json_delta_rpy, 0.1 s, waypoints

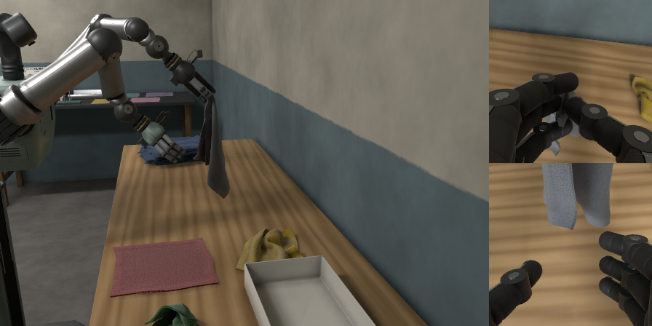R 559 22 233, 74 -1 -68, -2 -100 0, 50, tips 0 -34 145, 23 33 147, 0 33 146, -23 33 147. L 672 6 441, 71 3 -70, 4 -100 0, 1, tips 0 5 142, 23 -3 144, 0 -14 148, -23 -4 144. Base. Camera 488 -1581 674, 19 94 -29, 98 -19 0

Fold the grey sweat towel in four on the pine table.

{"right": {"position": {"x": 1.6, "y": -2.1, "z": 1.4}, "rotation": {"roll": 0.0, "pitch": 0.0, "yaw": 1.2}, "grip": 0.35, "thumb": {"thumb_x": 0.0, "thumb_y": 4.0, "thumb_z": 0.0}, "index": {"index_x": 0.0, "index_y": -3.9, "index_z": 0.0}, "middle": {"middle_x": 0.0, "middle_y": -3.9, "middle_z": 0.0}, "ring": {"ring_x": 0.0, "ring_y": -3.9, "ring_z": 0.0}}, "left": {"position": {"x": -0.3, "y": -0.4, "z": -0.1}, "rotation": {"roll": 0.4, "pitch": 0.2, "yaw": -0.6}, "grip": 0.00, "thumb": {"thumb_x": 0.0, "thumb_y": -6.9, "thumb_z": -3.8}, "index": {"index_x": 0.0, "index_y": 0.1, "index_z": 0.0}, "middle": {"middle_x": 0.0, "middle_y": 10.8, "middle_z": -3.7}, "ring": {"ring_x": 0.0, "ring_y": 0.4, "ring_z": -0.1}}, "base": {"forward": 0.0, "left": -0.1, "turn_left": 0.0}}
